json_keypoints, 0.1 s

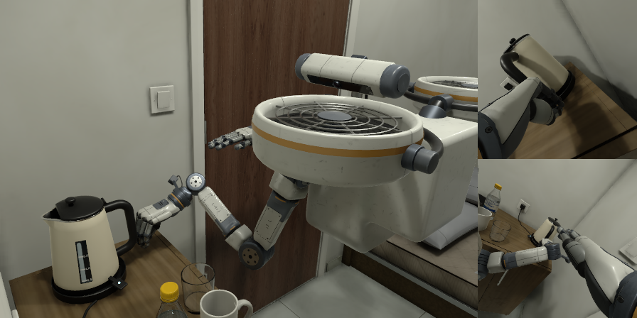R 297 179 1039, 2 43 -90, 13 89 43, 30, tips 56 104 74, 27 143 97, 4 153 102, -18 145 97, -39 121 88. L 353 481 847, 1 37 -93, -5 -93 -37, 0, tips 14 -44 122, 22 -52 126, 3 -50 125, -12 -49 121, -27 -53 109. Camera -504 819 1448, 73 -58 -36, -62 -79 2
{"right": {"points": [295.1, 126.7, 1146.8, 293.8, 156.6, 1027.9, 300.3, 200.9, 1049.4], "thumb": [55.7, 103.7, 74.2], "index": [27.1, 143.2, 97.0], "middle": [4.1, 153.4, 102.0], "ring": [-17.6, 145.0, 97.4], "little": [-39.4, 121.0, 87.8]}, "left": {"points": [352.1, 435.9, 958.3, 353.0, 471.6, 843.3, 354.0, 490.1, 850.8], "thumb": [13.7, -44.2, 121.7], "index": [21.7, -52.1, 125.5], "middle": [3.3, -49.7, 125.2], "ring": [-12.2, -48.9, 120.9], "little": [-27.1, -53.0, 109.1]}}

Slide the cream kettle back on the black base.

{"right": {"points": [295.2, 126.7, 1146.6, 293.9, 157.0, 1028.0, 300.5, 200.9, 1049.3], "index": [27.2, 143.3, 96.9], "middle": [4.1, 153.1, 102.3], "ring": [-17.3, 144.7, 98.0], "little": [-40.0, 122.9, 85.1]}, "left": {"points": [354.7, 446.6, 958.0, 355.8, 481.7, 842.8, 356.9, 500.2, 850.2], "thumb": [13.7, -44.0, 121.8], "index": [21.5, -50.6, 125.4], "middle": [3.1, -50.0, 125.0], "ring": [-12.5, -51.0, 121.1], "little": [-27.1, -52.9, 109.1]}}
